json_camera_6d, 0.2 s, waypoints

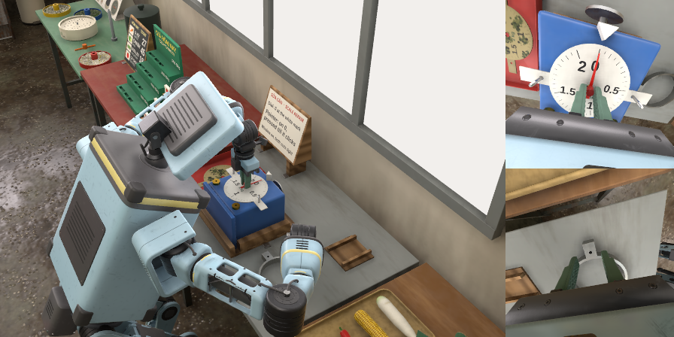R 144 353 1687, 1 78 63, -87 32 -38, 42. L -24 49 1891, 2 78 62, 50 53 -69, 14. Base. Camera 1397, -2 -78 -62
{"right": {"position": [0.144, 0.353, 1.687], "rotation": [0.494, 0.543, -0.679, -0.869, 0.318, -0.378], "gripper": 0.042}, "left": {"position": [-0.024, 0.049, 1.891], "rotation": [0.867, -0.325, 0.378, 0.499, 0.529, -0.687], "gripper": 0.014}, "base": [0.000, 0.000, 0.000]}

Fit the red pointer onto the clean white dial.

{"right": {"position": [0.144, 0.353, 1.687], "rotation": [0.500, 0.537, -0.679, -0.866, 0.328, -0.378], "gripper": 0.042}, "left": {"position": [-0.024, 0.054, 1.894], "rotation": [0.877, -0.314, 0.363, 0.479, 0.537, -0.694], "gripper": 0.000}, "base": [0.000, 0.000, 0.000]}
